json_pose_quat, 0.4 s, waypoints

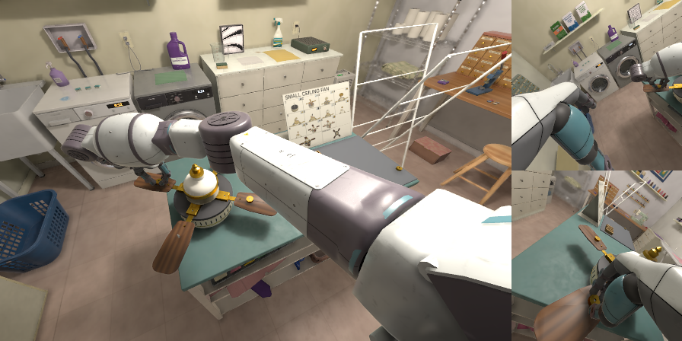R 756 103 122, -1 -1 -100, -15 -99 1, 13, tips 21 41 153, 34 77 155, 9 71 154. L 453 477 558, 0 0 -100, -100 0 0, 119, tips 21 14 152, 30 -130 154, 6 -130 154. Base. Head -25 46. Camera 147 -34 689, 63 -29 -72, -42 -91 0
{"right": {"position": [0.756, 0.103, 0.122], "rotation": [0.003, 0.997, -0.074, -0.004], "gripper": 0.013, "thumb": [0.021, 0.041, 0.153], "index": [0.034, 0.077, 0.155], "middle": [0.009, 0.071, 0.154]}, "left": {"position": [0.453, 0.477, 0.558], "rotation": [0.002, -0.707, 0.707, -0.001], "gripper": 0.119, "thumb": [0.021, 0.014, 0.152], "index": [0.030, -0.130, 0.154], "middle": [0.006, -0.130, 0.154]}, "base": [0.000, 0.000, 0.000], "head": [-0.437, 0.804]}

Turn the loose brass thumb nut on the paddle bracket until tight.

{"right": {"position": [0.760, 0.103, 0.123], "rotation": [0.003, 0.998, -0.060, -0.003], "gripper": 0.014, "thumb": [0.021, 0.040, 0.153], "index": [0.034, 0.078, 0.155], "middle": [0.009, 0.072, 0.154]}, "left": {"position": [0.454, 0.477, 0.558]}, "head": [-0.436, 0.804]}
